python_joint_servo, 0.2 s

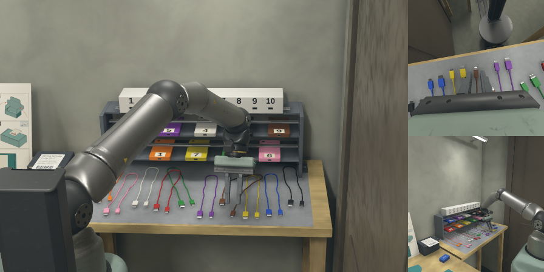R joints 27 68 -1 56 -9 83 161, 542 -313 43, -47 4 -88, 9 100 0, 19. Torso joints 587. Camera -1127 -411 978, 91 9 -40, 9 -100 -3
arm.servo_j([0.480, 1.178, -0.021, 0.977, -0.165, 1.441, 2.802])
arm.gripper.move(0.019)
torso.move(0.587)

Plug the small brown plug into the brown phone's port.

arm.servo_j([0.465, 1.249, -0.037, 0.855, -0.176, 1.575, 2.797])
